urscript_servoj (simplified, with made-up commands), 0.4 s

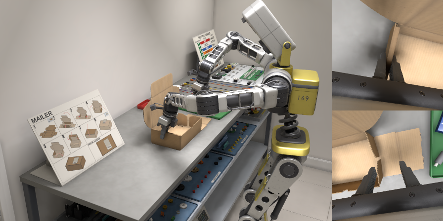R joints 111 29 -115 110 87 -70 91, 451 -100 993, 27 -4 -96, -20 -98 -2, 52. L joints 88 37 -104 87 79 -63 42, 544 172 907, 26 -6 -96, -20 -98 1, 9. Torso joints 438. Base. Camera 69 1688 1699, 27 -88 -38, -96 -29 0
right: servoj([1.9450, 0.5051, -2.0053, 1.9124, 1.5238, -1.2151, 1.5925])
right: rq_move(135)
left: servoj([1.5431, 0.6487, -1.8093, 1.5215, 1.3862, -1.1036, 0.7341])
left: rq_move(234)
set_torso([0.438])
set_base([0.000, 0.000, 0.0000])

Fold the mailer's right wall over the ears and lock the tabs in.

right: servoj([1.8820, 0.7893, -2.0110, 1.7989, 1.7547, -1.2314, 1.1354])
left: servoj([1.5288, 0.6490, -1.8217, 1.5143, 1.3727, -1.0955, 0.7384])
left: rq_move(255)
set_base([0.000, 0.000, 0.0002])
